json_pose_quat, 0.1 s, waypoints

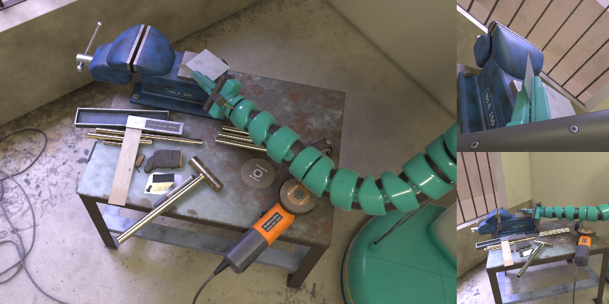R 391 -796 169, 18 -98 -1, -63 -12 77, 0. Camera 852 -100 1204, -33 -38 -87, -81 58 5
{"arm": {"position": [0.391, -0.796, 0.169], "rotation": [0.638, 0.686, -0.178, 0.300], "gripper": 0.000}}

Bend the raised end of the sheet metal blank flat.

{"arm": {"position": [0.392, -0.796, 0.179], "rotation": [0.638, 0.686, -0.177, 0.300]}}
